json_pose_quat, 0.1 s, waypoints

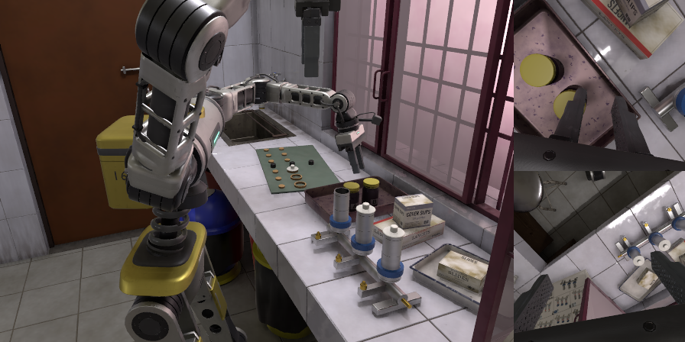R 304 -157 1396, 0 0 -100, 0 100 0, 110. L 483 337 999, 26 -14 -96, -48 -88 0, 30. Base. Camera 267 -850 1506, -7 91 -40, 100 6 -4
{"right": {"position": [0.304, -0.157, 1.396], "rotation": [0.000, 0.000, -1.000, 0.000], "gripper": 0.110}, "left": {"position": [0.483, 0.337, 0.999], "rotation": [0.038, 0.958, -0.245, 0.145], "gripper": 0.030}, "base": [0.000, 0.000, 0.000]}

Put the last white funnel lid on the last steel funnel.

{"right": {"position": [0.303, -0.158, 1.396]}, "left": {"position": [0.468, 0.417, 0.989], "rotation": [0.035, 0.958, -0.245, 0.146]}}
